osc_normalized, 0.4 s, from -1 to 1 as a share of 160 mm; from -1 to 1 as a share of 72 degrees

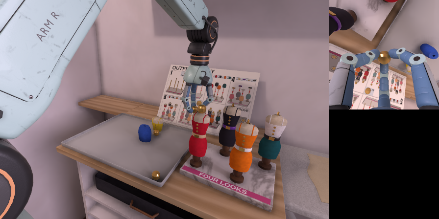R 469 -276 164, 0 0 -100, 33 94 0, 20, tips 0 -18 146, 16 9 147, -15 9 146. Base. Camera -143 -244 385, 93 11 -36, 13 -99 3

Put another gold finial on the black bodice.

[-0.130, -0.376, 0.294, 0.003, 0.003, 0.416, 0.93, 0.000, 0.000, 0.000, 0.000, 0.000, 0.000, 0.000, 0.000, 0.000, 0.000, 0.000, 0.000]
